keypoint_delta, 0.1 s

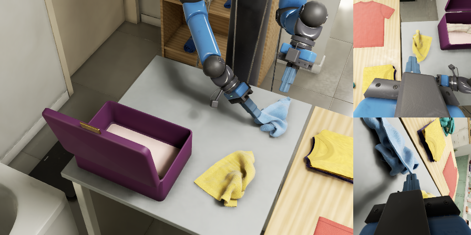R 273 1150 1070, 67 63 -39, 35 -73 -58, 2. L 313 916 954, -32 77 -55, -79 11 61, 0. Base. Camera 1225, 0 74 67, 100 0 0

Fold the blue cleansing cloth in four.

R497493500496506504500500499 L500500500496501503504500497 B500500500
